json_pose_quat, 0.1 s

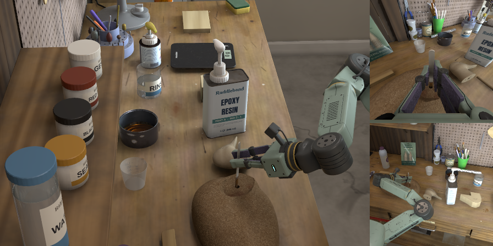R 752 -80 1046, 71 -53 -47, -59 -81 1, 8. Base. Camera 952 1031 1980, -5 -80 -59, -100 7 0
{"arm": {"position": [0.752, -0.080, 1.046], "rotation": [0.164, 0.817, -0.266, 0.486], "gripper": 0.008}, "base": [0.000, 0.000, 0.000]}

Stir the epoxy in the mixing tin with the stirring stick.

{"arm": {"position": [0.749, -0.080, 1.046], "gripper": 0.000}}
